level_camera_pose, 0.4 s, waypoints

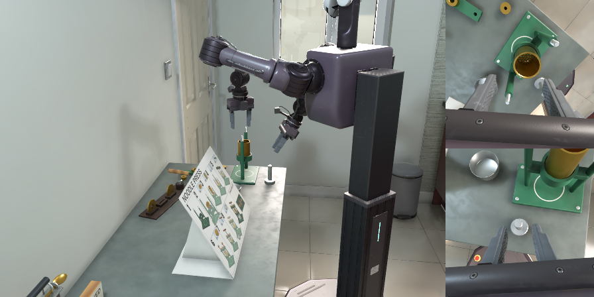R 212 644 1683, -53 85 -2, -6 -1 100, 34. L 62 556 1755, 0 100 1, 94 0 35, 65. Base. Camera 809, -1 36 93, 100 3 0
R553661671447585498494499600034 L516639689500600501594500535065 B500500500

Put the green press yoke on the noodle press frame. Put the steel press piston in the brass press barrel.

R553662669452587496491499600034 L493646686500600500579500561045
